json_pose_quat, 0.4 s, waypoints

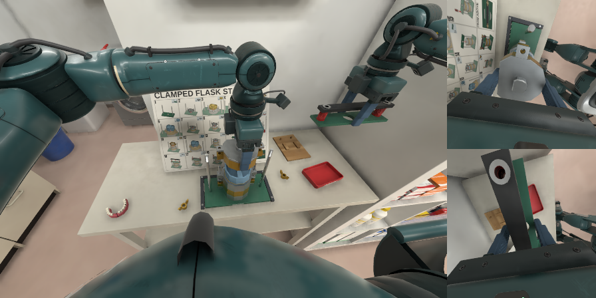R 448 -427 245, 0 -1 -100, -100 1 0, 52. L 378 -90 205, 0 1 -100, -100 2 0, 81. Base. Head -7 46. Camera 111 -11 501, 69 -9 -72, -12 -99 0
{"right": {"position": [0.448, -0.427, 0.245], "rotation": [0.004, 0.702, -0.712, 0.004], "gripper": 0.052}, "left": {"position": [0.378, -0.090, 0.205], "rotation": [0.005, -0.701, 0.713, 0.003], "gripper": 0.081}, "base": [0.000, 0.000, 0.000], "head": [-0.124, 0.797]}

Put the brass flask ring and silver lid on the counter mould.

{"right": {"position": [0.447, -0.426, 0.249], "rotation": [0.004, 0.702, -0.712, 0.005], "gripper": 0.040}, "left": {"position": [0.378, -0.088, 0.164], "rotation": [0.004, -0.699, 0.715, 0.002], "gripper": 0.070}, "head": [-0.121, 0.797]}
